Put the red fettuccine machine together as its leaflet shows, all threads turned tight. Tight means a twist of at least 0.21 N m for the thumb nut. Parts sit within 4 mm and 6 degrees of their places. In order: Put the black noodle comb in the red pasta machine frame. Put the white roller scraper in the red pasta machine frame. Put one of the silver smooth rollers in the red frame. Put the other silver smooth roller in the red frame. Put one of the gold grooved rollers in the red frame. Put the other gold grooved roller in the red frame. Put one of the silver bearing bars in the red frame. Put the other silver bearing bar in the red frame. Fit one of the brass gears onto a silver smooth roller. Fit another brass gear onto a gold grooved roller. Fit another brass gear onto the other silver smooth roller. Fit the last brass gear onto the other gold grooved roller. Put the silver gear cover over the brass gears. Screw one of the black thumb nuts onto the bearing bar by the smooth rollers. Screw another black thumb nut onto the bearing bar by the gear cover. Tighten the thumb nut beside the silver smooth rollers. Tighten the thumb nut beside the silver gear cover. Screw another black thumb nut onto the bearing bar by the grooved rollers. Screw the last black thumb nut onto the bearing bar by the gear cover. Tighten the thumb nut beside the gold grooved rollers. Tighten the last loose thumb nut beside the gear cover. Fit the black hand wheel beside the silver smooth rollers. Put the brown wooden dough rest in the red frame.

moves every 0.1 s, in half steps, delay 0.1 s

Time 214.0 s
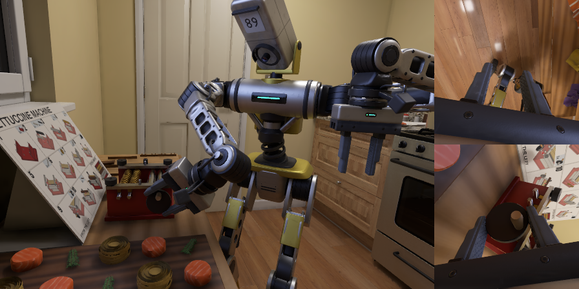C512 R469570392426556536437423490055e488513436 L571540376500600500401500515040e639498397

hold
R498500501500500500500
hold
hold
hold
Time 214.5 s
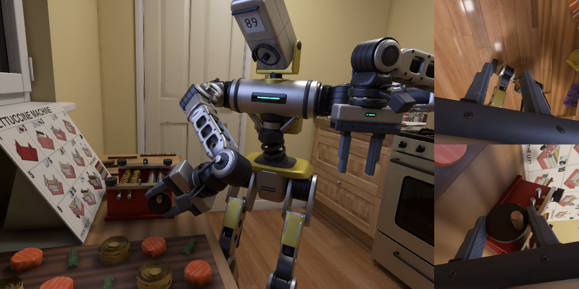C512 R469571392426556537437423490055e488513436 L571540376500600500401500515040e639498397

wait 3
R498502507501500502500
R496502515
R494500522
R497498525
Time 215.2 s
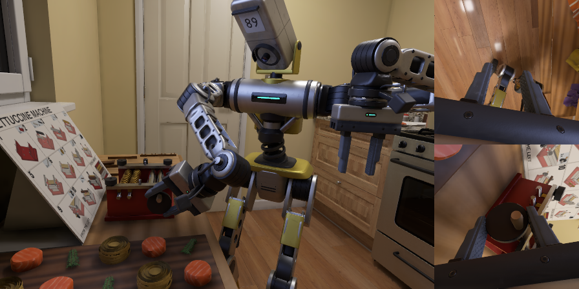C512 R468571394425555537437423489055e486513436 L571540376500600500401500515040e639498397

R497500525
R495500524
R498500514508508501500
R500500503514516502500
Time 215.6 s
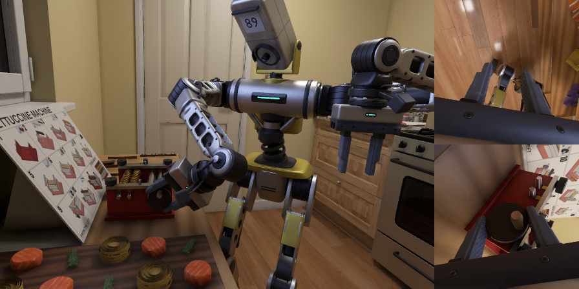C512 R467571400426555538437423489055e480510437 L571540376500600500401500515040e639498397

R501500494511512502500
R501500492
R502500493497496500500
R502500496494494499500
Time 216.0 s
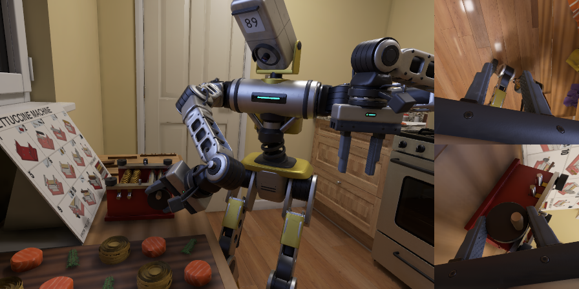C512 R467571399428552546437423489055e485514436 L571540376500600500401500515040e639498397

R500500503496496501500
R498500511497498500500
hold
hold
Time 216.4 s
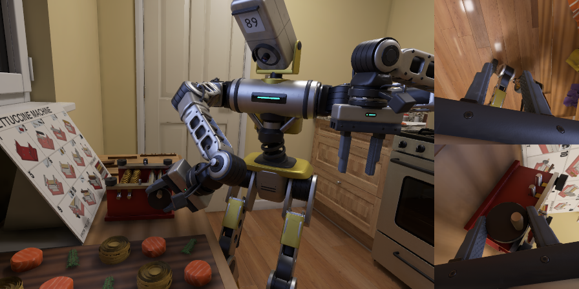C512 R467571400427554542437423489055e482512437 L571540376500600500401500515040e639498397

hold
R500500500500500500511
hold
hold
hold
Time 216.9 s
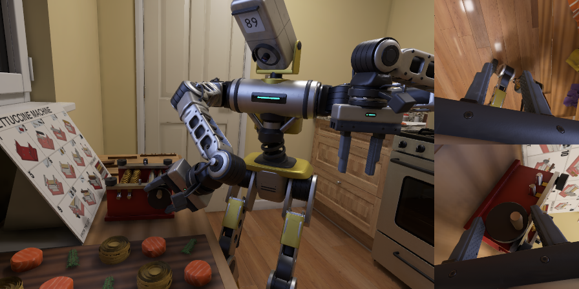C512 R467571400427554542437423489066e482512437 L571540376500600500401500515040e639498397

R505496496
R517488489
R529480483
R539472478e547494489
R535468483487510502500e532478493
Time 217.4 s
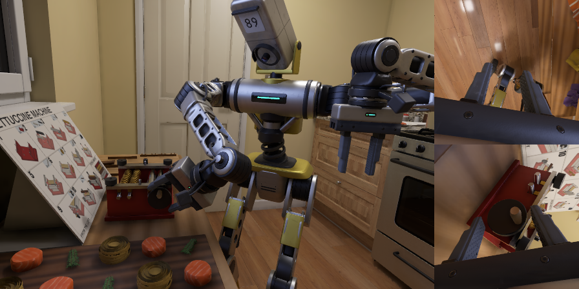C512 R471568398427554542437423489066e485512436 L571540376500600500401500515040e639498397

R522464496460526507500e493458500
R502460513440542510500e447438513
R487454530430554508500e419416529
R478452544431560502500e407406546
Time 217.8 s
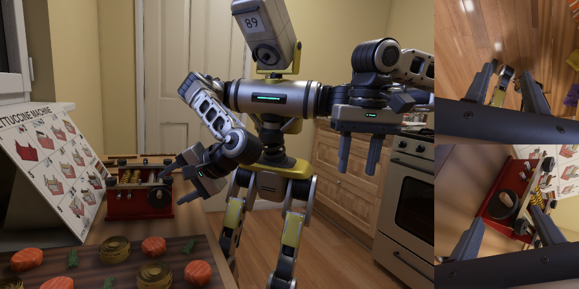C512 R476561397432561540441421520066e484503437 L571541376500600500401500515040e639498397

R472456556434564500500e399418562
R466464564438568497477e396436574
R460470566444572495500e398450587
R455478569448574494500e403462597
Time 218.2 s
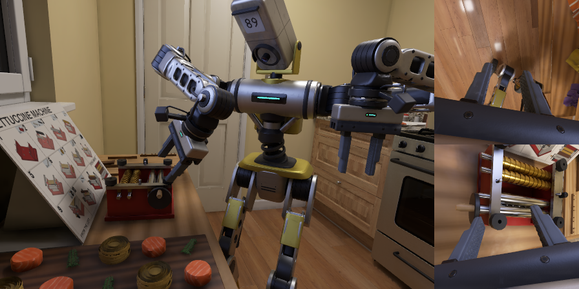C512 R470552408448579532466446577058e463486449 L571541376500600500401500515040e639498397

R453486574452576494500e409476605
R450492573457580493500e416488611
R448496574461582492500e427498618
R444500575467582493500
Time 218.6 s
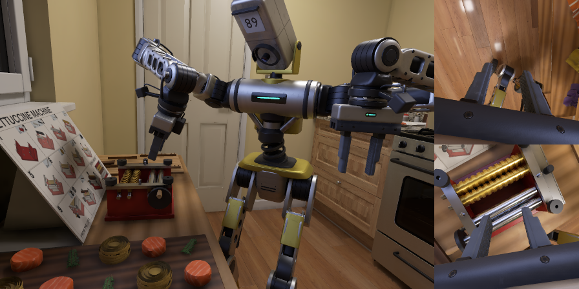C512 R460548423469592524515480597043e443480471 L571540376500600500401500515040e639498397

R442506576471584492500
R440510576475584494500
R438514577480584493500
R434518578482584493500
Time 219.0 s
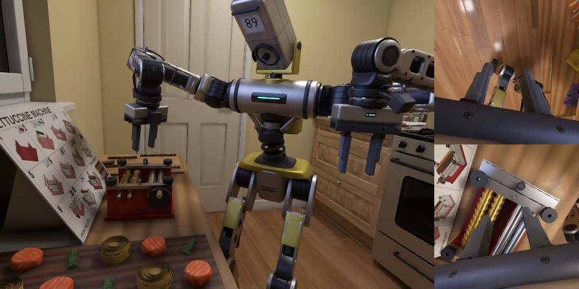C512 R447549439487598515569498572043e431485499 L571540376500600500401500515040e639498397

R431522580487584492500
R428524580491582494500
R425526580492582496500
R422528579495580496500
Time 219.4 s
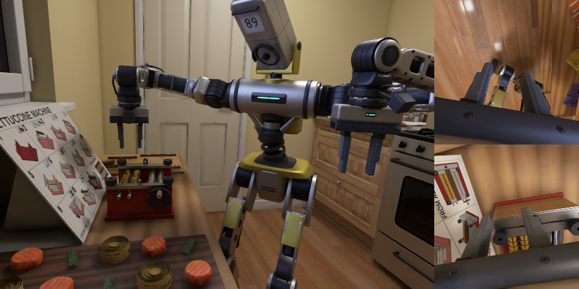C512 R432553456499600508598499517043e428498524 L571540376500600500401500515040e639498397

R421532581496576498500
R418534580498574501500
R413534581500572503500
R409536579501570504500
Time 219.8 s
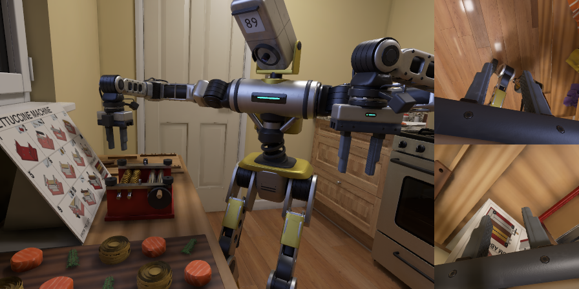C512 R413561476504600502589497454043e435513544 L571540376500600500401500515040e639498397

R407538576500570507500
R410538571502566509500
R416538561502562509500
R433536544499556506500
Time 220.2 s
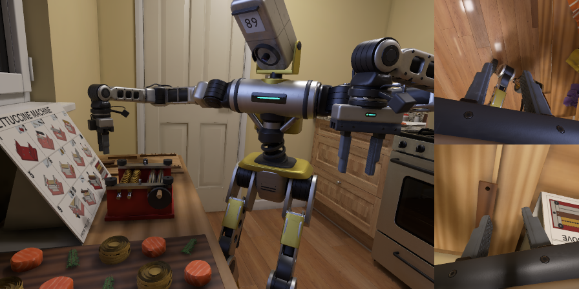C512 R396568490502600501559500419043e437516548 L571540376500600500401500515040e639498397

R460534523497544502500
R482526509498528501500
R493512500500512500500
hold
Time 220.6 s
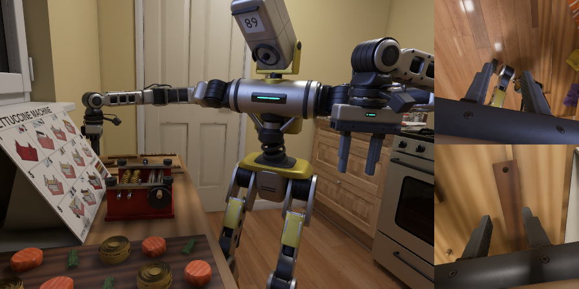C512 R386576497500600500529500404043e437515548 L571540376500600500401500515040e639498397

hold
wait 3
R502498499
hold
hold
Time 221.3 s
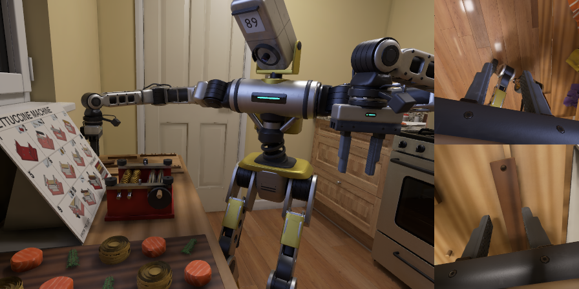C512 R386576497500600500528500404043e437515547 L571540376500600500401500515040e639498397

hold
R508502494502504493500
R514504489504508485500
R511510492
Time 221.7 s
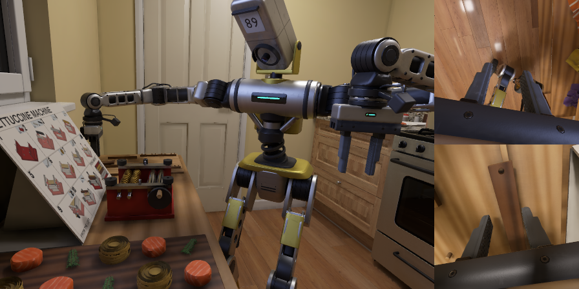C512 R387576496504600501526500404043e436515546 L571540376500600500401500515040e639498397

R506518498502502496500
R504522502
R501520502
R500514500
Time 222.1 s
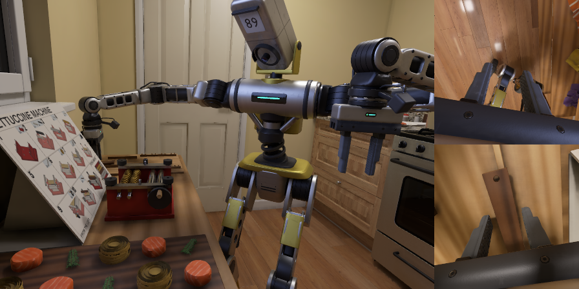C512 R388580495508600502524500403043e435513544 L571540376500600500401500515040e639498397

R500508500
R500504500
hold
hold
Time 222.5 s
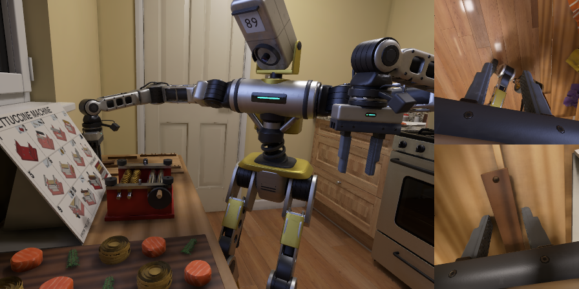C512 R388581495507600502525500403043e435513544 L571540376500600500401500515040e639498397

R500500500500500500460
R500500500500500500460
R500500500500500500471
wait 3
R500486500
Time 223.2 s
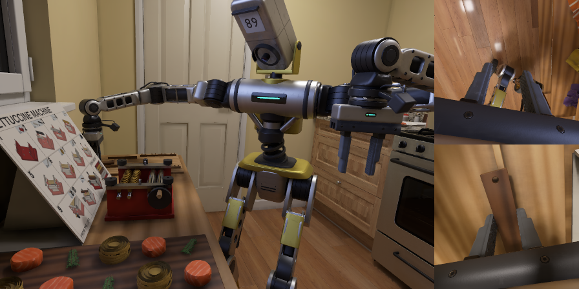C512 R388581495507600502525500403029e435513544 L571540376500600500401500515040e639498397

R500468500
R500454500
R506446501500498500500
R530438503497490502500
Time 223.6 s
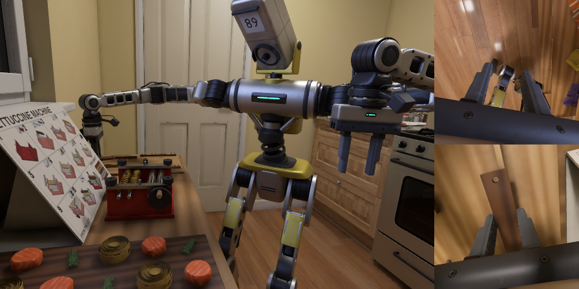C512 R388575495507600502525500403029e435513545 L571540376500600500401500515040e639498397

R557432502493480508500
R582432495491474512500
R598436483492472513500
R605444466492468513500
